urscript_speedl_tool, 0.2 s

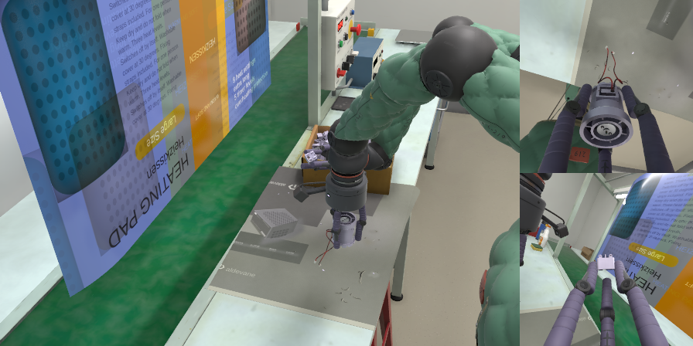R 83 679 1110, -75 -32 -57, -8 -82 56, 25. L 141 769 947, -1 100 1, -44 -1 90, 48. Camera 937, -3 54 84, 100 5 0

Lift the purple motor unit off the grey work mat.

speedl(in_tool([0.000, 0.000, 0.000, 0.00, 0.00, 0.00]), a=5) # right
rq_move(255) # right
speedl(in_tool([0.080, -0.026, -0.264, 0.04, 0.08, -0.35]), a=5) # left
rq_move(159) # left
